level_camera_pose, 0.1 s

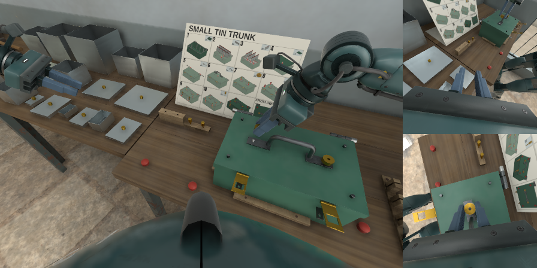R 146 320 311, -37 91 16, 40 0 92, 24. L -351 287 430, 82 57 8, 9 0 -100, 24. Base. Head 0 48. Camera 1284, 0 74 67, 100 0 0
R536580328463591516540500592024 L412572357582557508509500400024 B500500500 E500500

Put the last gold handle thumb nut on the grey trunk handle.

R535585326462591515538500593000
